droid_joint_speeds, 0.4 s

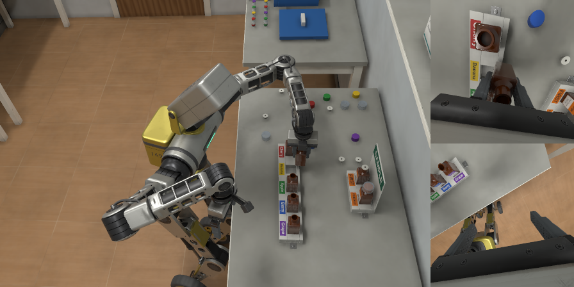R joints 1 122 34 118 -45 101 -138, 281 -290 326, 0 0 -100, 0 -100 0, 110. L joints 91 52 -90 115 -89 91 -13, 399 197 97, 1 1 -100, 97 24 1, 40. Torso joints 395. Base. Camera 588 -893 1469, -30 58 -76, 92 37 -8

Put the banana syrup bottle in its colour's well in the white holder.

[0.00, 0.00, 0.00, 0.00, 0.00, 0.00, 0.00, 0.00, -0.05, -0.13, -0.01, 0.18, -0.03, -0.03, 0.42, 0.73, 0.000, 0.000, 0.000, 0.000]
